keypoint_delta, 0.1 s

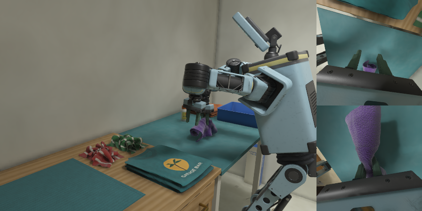R 310 477 1497, 11 99 -8, -77 14 62, 17. L 191 397 1271, -5 99 11, -79 -11 61, 46. Base. Camera 1381, 0 24 97, 100 -2 0

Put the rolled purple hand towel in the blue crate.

R507478515503497496516498485 L500500500
